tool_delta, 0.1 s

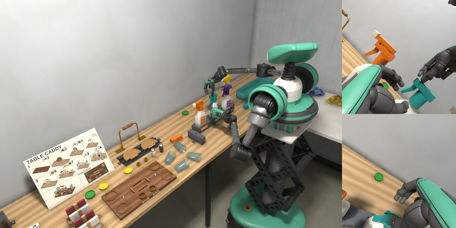R 231 849 1641, 0 100 0, -61 0 80, 34, tips 15 22 124, 24 70 125, 6 71 125, -10 40 66, -21 39 59. L 260 908 1558, 6 7 100, 99 13 -7, 30, tips 15 -24 125, 24 -69 125, 6 -69 126, -10 -40 66, -21 -39 59. Base. Camera 1100, -4 52 85, 100 7 0

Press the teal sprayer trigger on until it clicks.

R502501517500500498501t500500500i500500500m500500500r500500500l501500500 L500500500500500500499t500500500i500501500m500501500r500500500l501500500 B500500500
